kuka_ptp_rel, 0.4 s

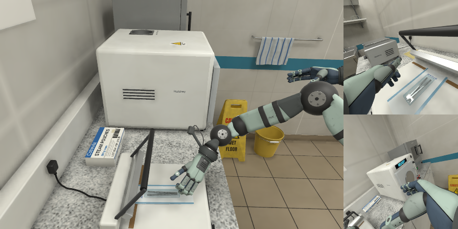R joints 152 26 85 131 69 17 85, 434 18 397, 48 81 -32, 85 -53 -7, 81, tips 13 -10 103, 18 89 104, 3 90 105, -11 90 102. L joints 125 -5 -20 85 35 -27 110, 563 469 126, 48 34 -81, 56 -83 -2, 0, tips 54 -81 67, 19 -68 88, 4 -70 93, -11 -66 89. Torso joints 746. Camera 216 860 690, 61 -61 -51, -70 -72 3

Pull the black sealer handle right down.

R: PTP_REL {A1 0.00, A2 -0.06, A3 0.00, A4 -0.03, A5 0.01, A6 0.00, A7 0.02}
L: PTP_REL {A1 1.32, A2 -4.59, A3 -3.23, A4 4.29, A5 -1.11, A6 6.69, A7 -8.64}
